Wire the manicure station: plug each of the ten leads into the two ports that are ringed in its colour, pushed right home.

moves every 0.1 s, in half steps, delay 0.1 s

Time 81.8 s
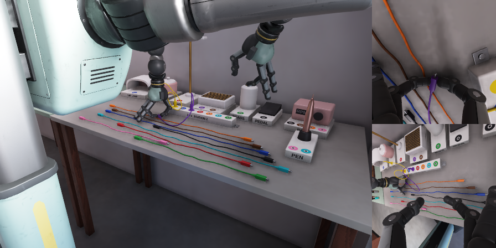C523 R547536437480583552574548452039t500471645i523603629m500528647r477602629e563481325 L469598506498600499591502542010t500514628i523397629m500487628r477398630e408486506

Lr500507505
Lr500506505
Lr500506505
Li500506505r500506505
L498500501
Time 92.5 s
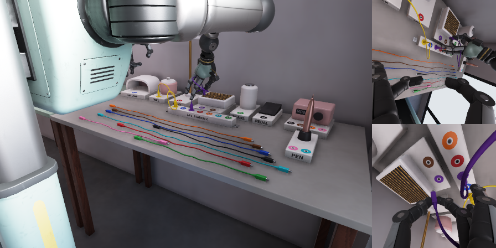C523 R523568517497591541410515460004t500489643i523579645m500511646r477577645e544492417 L455536512562578488573438471040t500529629i523400631m500472630r477397629e339476495

R497530502497552520500 L424504500526512509500
R500524500498538514500 L444502500519510506500
R502518499499526508500 L461500500513506505500
R500510497501514504500 L476500500
R500504497 L484500499
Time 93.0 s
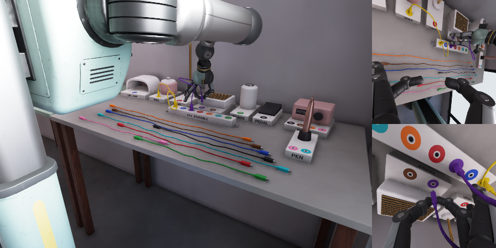C523 R522576519500593538400499504004t500489643i523579645m500511646r477577645e539500421 L435538513556583500572451451040t500529629i523400631m500472630r477397629e325482486

R500500497500500500500
hold
L500498497
hold
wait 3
R502498496 L504498495
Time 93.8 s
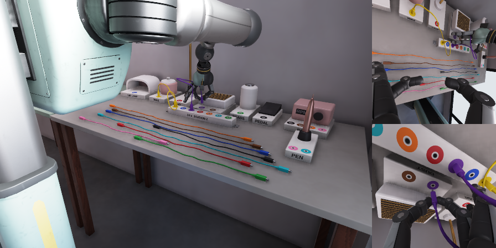C523 R521577519500593538400498506004t500489643i523579645m500511646r477577645e539501421 L433538513556583500572452451040t500529629i523400631m500472630r477397629e324483485

hold
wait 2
Lt500501501m500499501
Lt500508509m500491509
Lt500523516m500475516
Lt500538515m500463514
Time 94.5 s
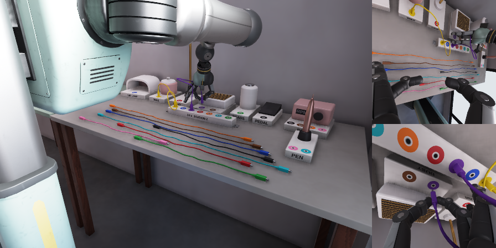C523 R522577519500593538400498506004t500489643i523579645m500511646r477577645e540501421 L433538513556583500572452451049t500534634i523400631m500467636r477397629e324483485

Lt500537508m500468508
Lm500477501
Lt500513498
Lt500505499
hold
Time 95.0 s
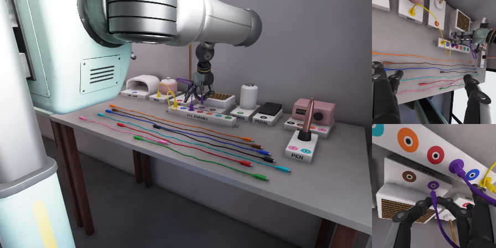C523 R522577519500593538400498506004t500489643i523579645m500511646r477577645e540501421 L433538513556583500572452451126t500575645i523400631m500426647r477397629e324483485

R501498494500498503500 Lt500497500i500498498m500503500
R503502493500496510500 Lt500493500m500507500
R503506493502496513500 Lt500490500m500510500
R503508493502496513500 Lt500490500i500497497m500510500
R503506493500496510500 Lt500491500m500510500
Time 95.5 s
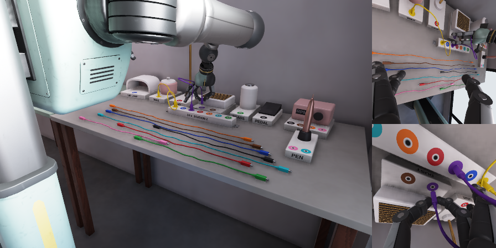C523 R522578519493592538400491504004t500489643i523579645m500511646r477577645e541502419 L433538513556583500572452451115t500567645i523401632m500435647r477397629e324483485

R502506496 Lt500492500m500510500
R500508497501498502500 Lm500511500
R498510497e498498501 Lt500494499m500511500
R500510497e497498502 Lt500494499m500511500
R502512496 Lt500493500m500511500
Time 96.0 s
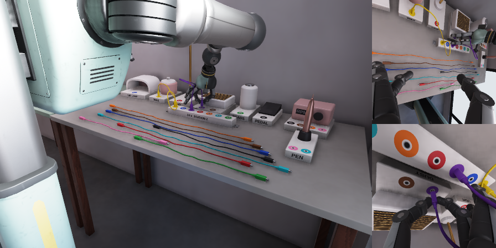C523 R522581518489592538401488501004t500489643i523579645m500511646r477577645e542503418 L433538513556583500572452451086t500556645i523401632m500452647r477397629e324483485

R501518494 Lt500492500m500511500
R501522494 Lt500491500m500512500
R500524493 Lt500491500m500512500
R500522493 Lt500491500m500510500
R500518493 Lt500491500m500505500
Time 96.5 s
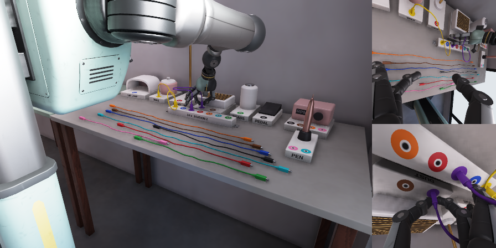C523 R522583518489592539401487501004t500489643i523579645m500511646r477577645e542504418 L433538513556583500572452451062t500546645i523401632m500467647r477397629e324483485

Lt500491500m500504500
Lt500491500
Lt500490500
Lt500498499i500497497m500505499r500501501
Lt500499500m500500499r500501500
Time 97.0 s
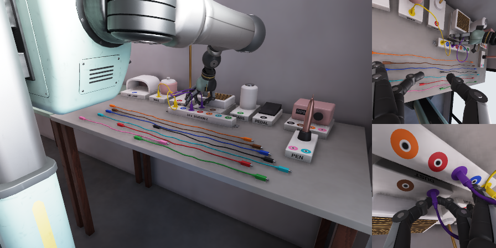C523 R522583518489591539401487501004t500490643i523579645m500511646r477577645e542504418 L433538513556583500572452451044t500534645i523401632m500472647r477397629e324483485

Lt500497500m500499500
R501508494 Lt500497500m500501500
R501498494 Lt500494499i500498499m500507499r500501502
R500494497 Lt500498500i500496496m500499500r500499500
Lt500498500
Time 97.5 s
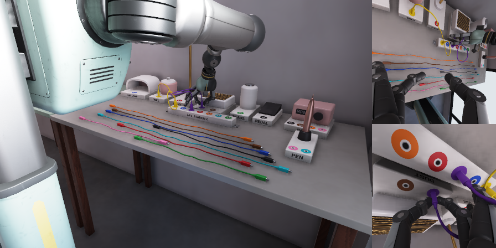C523 R522583518489592538401487501004t500489643i523579645m500511646r477577645e541504419 L433538513556583500572452451036t500530645i523401632m500477646r477398630e324483485

hold
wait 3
Rm500447449r500501500
Rt500528482i500504498m500454463r500505498
Rt500506496i500512493m500481488r500514493
Rt500485501i500517490m500510499r500521488
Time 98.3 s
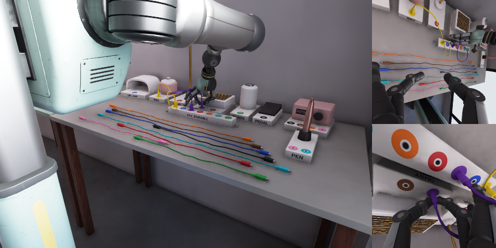C523 R522583518489592538401488502004t500489643i523581644m500511646r477580644e541504419 L433538513556583500572452451040t500530645i523398629m500472646r477397629e324483485

Rt500481502i500514491m500518500r500515490
R502496496t500480502i500512491m500520501r500512490
Rt500488501i500508493m500513501r500504496
Rt500496501i500506495m500504501r500508493
hold
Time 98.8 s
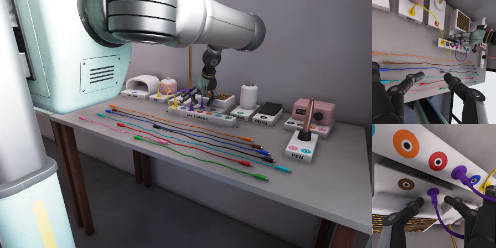C523 R522583518489592538401488502042t500470645i523600631m500529646r477597634e542503418 L433538513556583500572452451040t500530645i523398629m500472646r477397629e324483485

Rt500501500m500499500
R499498496m500499500r500502498
R500488490
R503476480
R513458469
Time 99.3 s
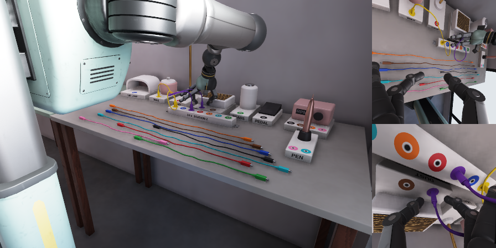C523 R522581517489592538401488502040t500470645i523603629m500528647r477601630e542503418 L433538513556583500572452451040t500530645i523398629m500472646r477397629e324483485

R523444460r500502498
R543438460
R559440466
R547430479
R520412491r500503497 L500498497
